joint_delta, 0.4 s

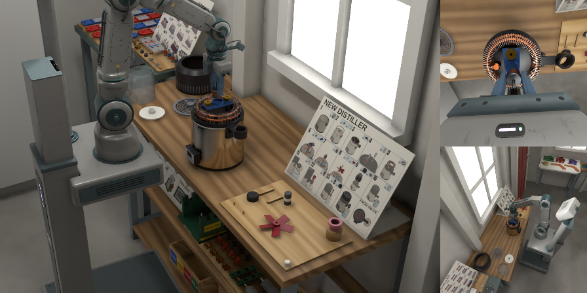R joints 12 3 13 123 -1 55 -3, 422 -2 278, 0 -1 -100, 7 -100 1, 31. Torso joints 525. Base. Camera -460 -1819 1363, 37 75 -55, 90 -44 0

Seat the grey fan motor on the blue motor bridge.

R500515500509507471496487 B500500500
